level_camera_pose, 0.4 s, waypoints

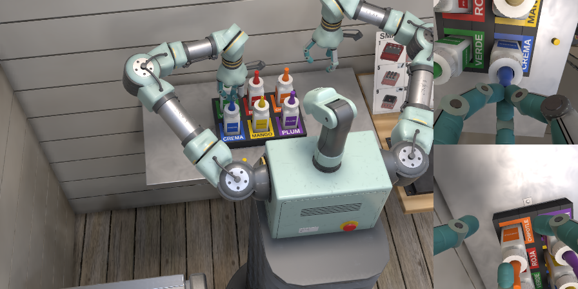R 316 1260 1228, -1 100 1, -60 0 -80, 60, tips 0 -38 146, 33 19 146, -33 19 146. L 22 1284 1103, 0 100 0, 67 0 -74, 0, tips 0 6 147, 8 -5 148, -7 -5 148. Base. Camera 1497, -2 81 58, 100 2 0
R579815557499600501440500420060t500500500i500500500m500500500 L505821526500600500567500426000t500500500i500500500m500500500 B500500500

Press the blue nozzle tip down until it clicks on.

R579815557498600501440499420061t500499500 L505824526500600500567500426042t500470477i466520466m535522464 B500499500
